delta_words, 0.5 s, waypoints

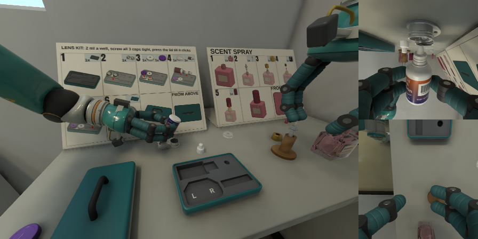R 228 86 181, 0 100 -1, -30 1 95, 32, tips 0 -25 145, 12 24 147, -12 24 147. L -28 151 272, 96 27 11, -11 0 99, 26, tips 0 22 145, 12 -21 146, -12 -21 147. Base. Head -14 26. Camera 216, 0 44 90, 100 0 0

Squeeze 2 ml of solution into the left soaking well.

R open 1t500499500i500500500m500500500 L right 0 close 15t500488495i500511496m500509498 E500499
